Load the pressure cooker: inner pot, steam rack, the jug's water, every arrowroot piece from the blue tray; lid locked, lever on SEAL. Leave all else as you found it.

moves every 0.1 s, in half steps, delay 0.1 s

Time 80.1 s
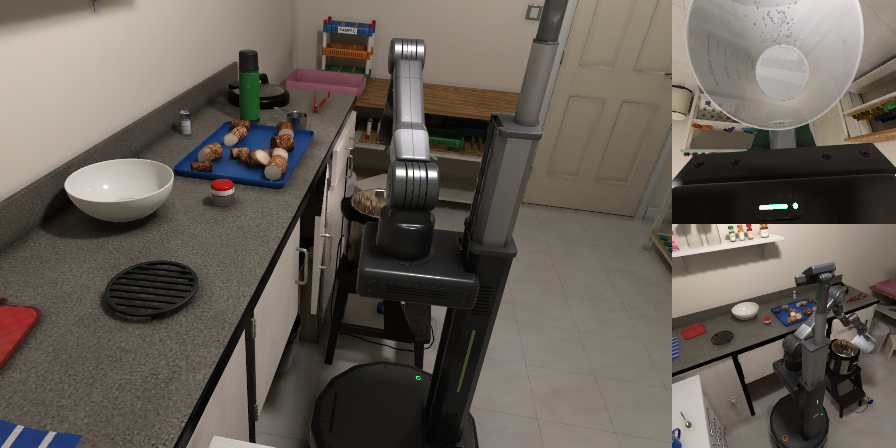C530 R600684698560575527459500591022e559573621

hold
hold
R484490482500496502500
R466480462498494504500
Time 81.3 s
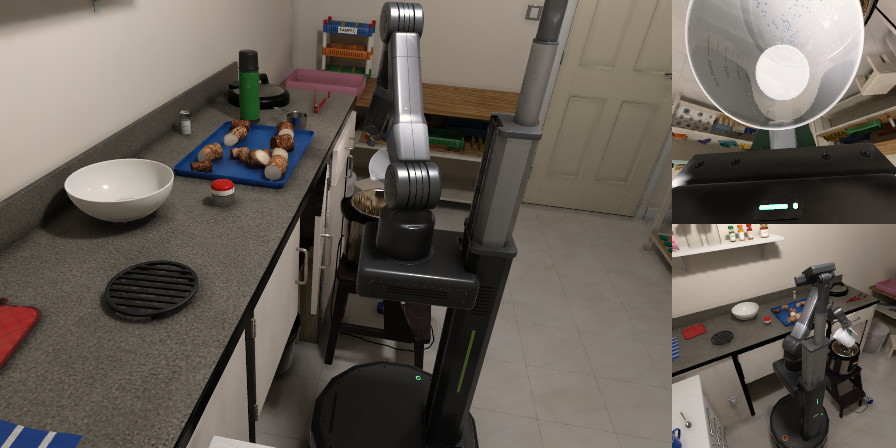C530 R569667666539585534434500575022e547542589

R416454412486468514500
R416454412484466514500
R418454410482464512500
R418454410480464512500
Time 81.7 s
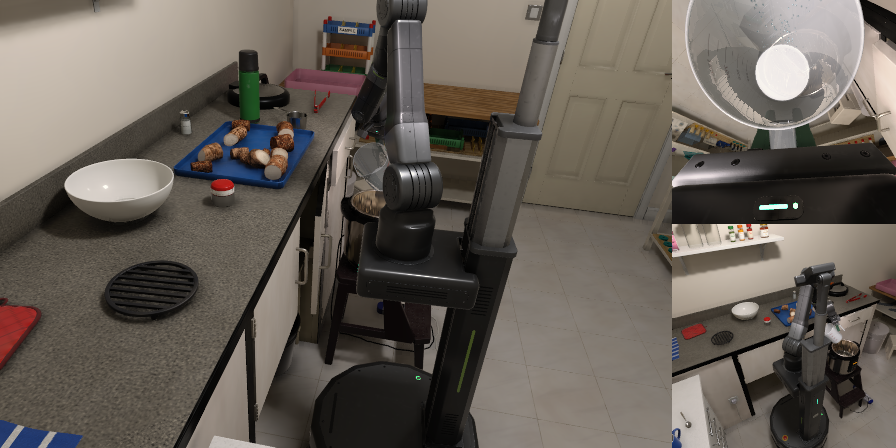C530 R551657647522592532417500556022e545531567

R416454408478464512500
R416454408478462510500
R418452408478462508500
R420450406476462508500
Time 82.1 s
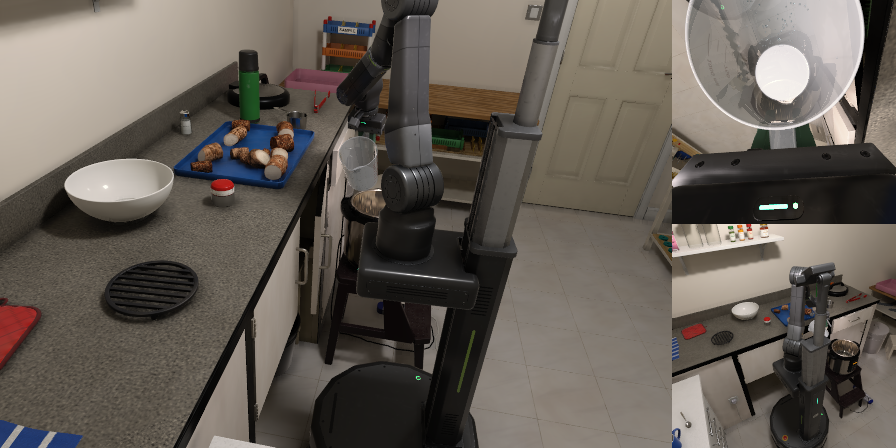C530 R533647627507597522405500531022e548526548

R422450404474460506500
R422450404476460504500
R420454406476462502500
R418460406476462500500
